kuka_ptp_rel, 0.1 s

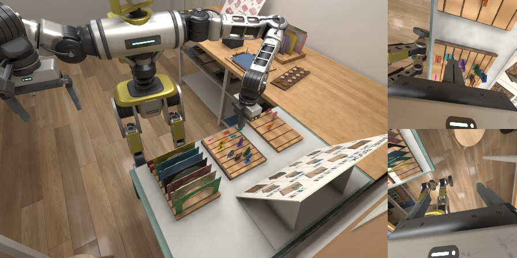R joints -6 119 29 126 -54 89 -135, 298 -286 340, 0 0 -100, 0 -100 0, 110. L joints 84 75 -100 125 79 -78 -32, 335 301 103, 0 1 -100, 99 13 0, 1. Torso joints 437. Base. Camera 795 -110 700, -62 27 -73, 38 92 2

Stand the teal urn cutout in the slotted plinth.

L: PTP_REL {A1 -1.03, A2 -0.56, A3 -0.53, A4 -0.12, A5 -1.25, A6 0.97, A7 0.77}
L: GRIP(0.0)
